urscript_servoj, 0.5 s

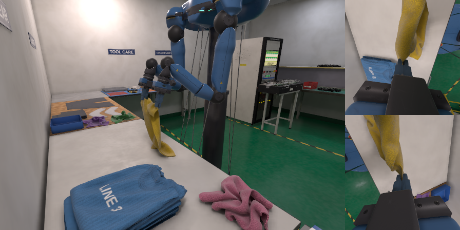R joints -14 -12 140 -2 -108 -75, 378 -152 1052, 33 4 -94, 94 -4 33, 5. L joints -33 -3 132 -9 -114 -71, 387 53 1052, 29 -1 -96, -95 15 -29, 4. Torso joints 796. Base. Camera 829 870 1278, -53 -80 -29, -83 55 -1
servoj([-0.2466, -0.2177, 2.4442, -0.0429, -1.8904, -1.3075]) # right
rq_move(242) # right
servoj([-0.5731, -0.0517, 2.2955, -0.1562, -1.9834, -1.2324]) # left
rq_move(245) # left
set_torso([0.796])
set_base([0.000, 0.000, 0.0000])

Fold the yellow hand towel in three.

servoj([-0.2558, -0.2157, 2.4432, -0.0487, -1.8909, -1.2990]) # right
rq_move(246) # right
servoj([-0.5659, -0.0547, 2.2984, -0.1517, -1.9810, -1.2362]) # left
set_base([-0.004, -0.022, -0.0037])
